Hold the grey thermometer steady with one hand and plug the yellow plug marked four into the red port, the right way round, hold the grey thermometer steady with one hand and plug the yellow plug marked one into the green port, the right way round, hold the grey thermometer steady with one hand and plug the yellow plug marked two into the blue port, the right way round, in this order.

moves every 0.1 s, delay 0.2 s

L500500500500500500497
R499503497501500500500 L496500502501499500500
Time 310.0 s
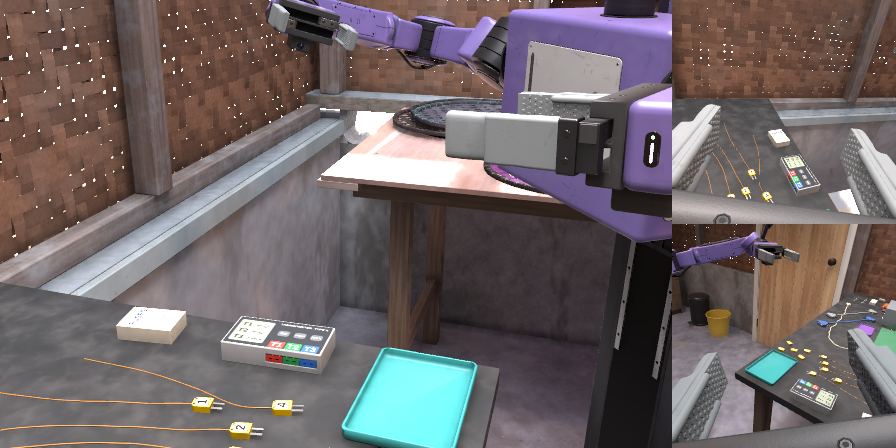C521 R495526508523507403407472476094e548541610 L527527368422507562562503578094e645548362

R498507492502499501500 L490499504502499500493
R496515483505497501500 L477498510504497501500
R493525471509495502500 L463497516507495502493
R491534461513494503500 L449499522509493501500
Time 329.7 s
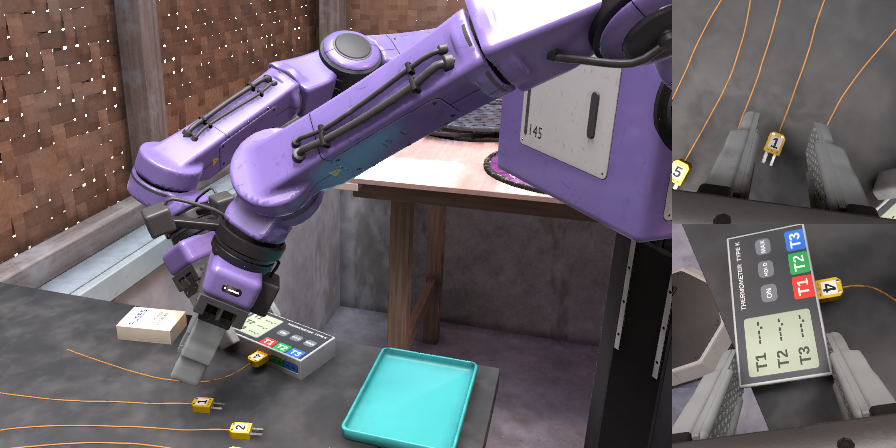C521 R475608436549579463441500420064e505540514 L463599403455589495492501600038e557508384

L498500500501507499500
L499500500501503500503
hold
L501500500500500500500
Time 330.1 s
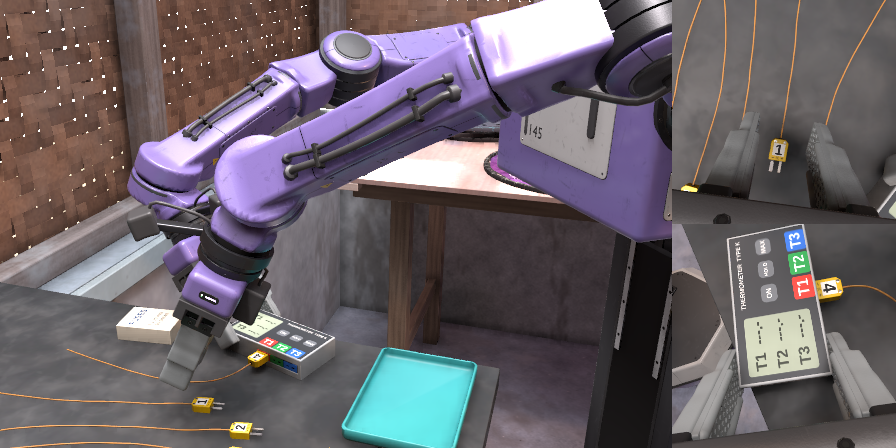C521 R475608436549579463441500420064e505540514 L462599403458591505511500599038e557512380

hold
L500500500
hold
hold
hold
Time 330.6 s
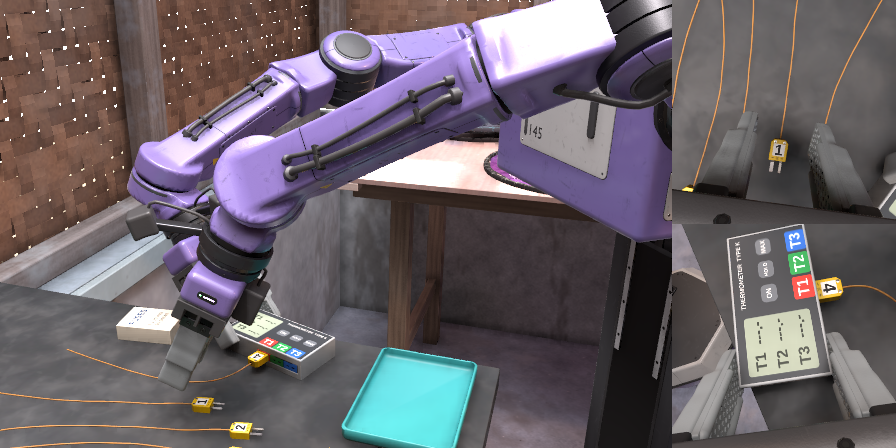C521 R475608436549579463441500420064e505540514 L462599403458591506513500599041e557512380

L500505501500500500489
L501510501
L501519501
L501524501
L500523501
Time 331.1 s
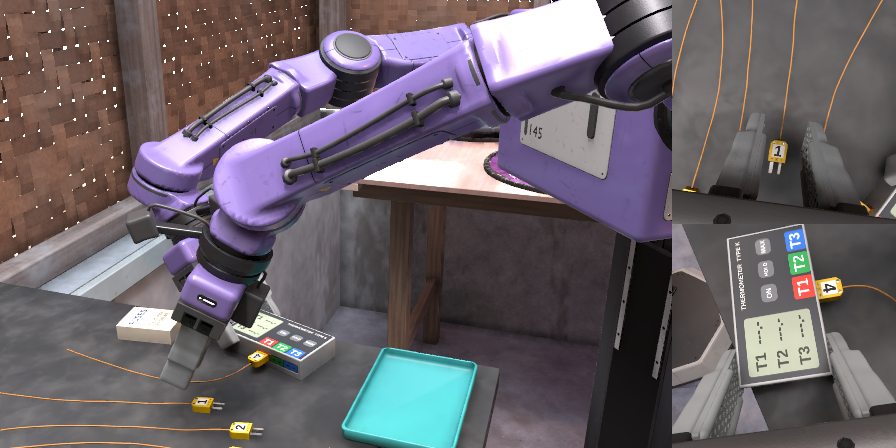C521 R475608436549579463441500420064e505540514 L461600403458591506513500599030e557513380

L500518500
hold
hold
hold
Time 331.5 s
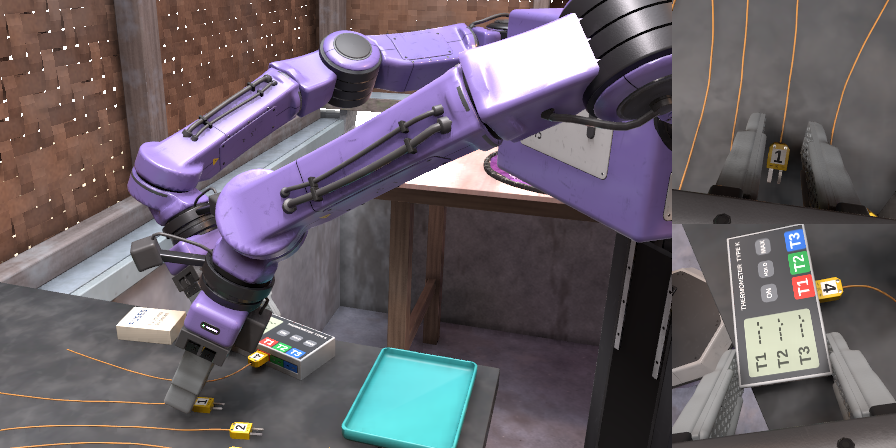C521 R475608436549579463441500420064e505540514 L462607404458591505513500599030e555516380

hold
L500500501500500500470
hold
hold
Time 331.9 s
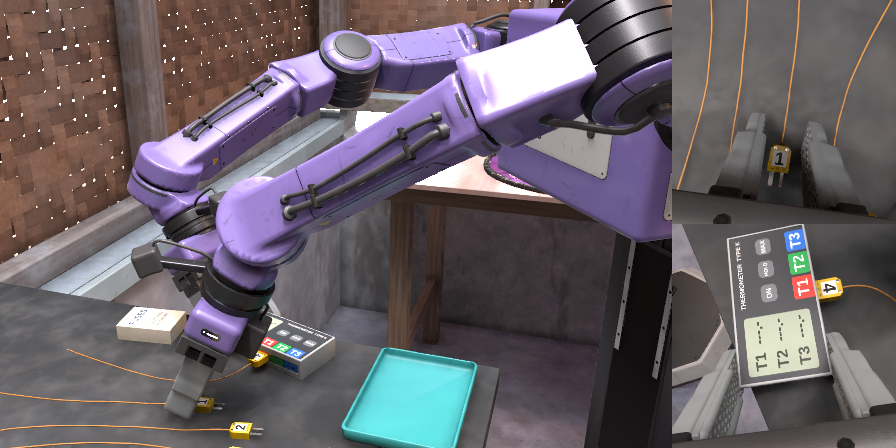C521 R475608436549579463441500420064e505540514 L462608403458591505513500599030e555517380

L500500500
L500499500
L501493500500499500500
L502487500500497500500
L504486502500491500500e502482508
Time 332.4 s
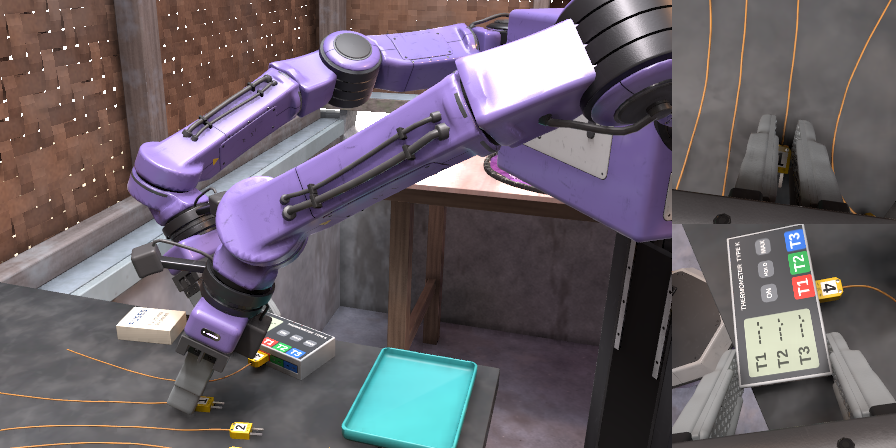C521 R475608436549579463441500420064e505540514 L462609404458591505513500599015e555517380

L507490503500484500500
L509495504500479500500
L510497504499477500500
L511499504499476500500
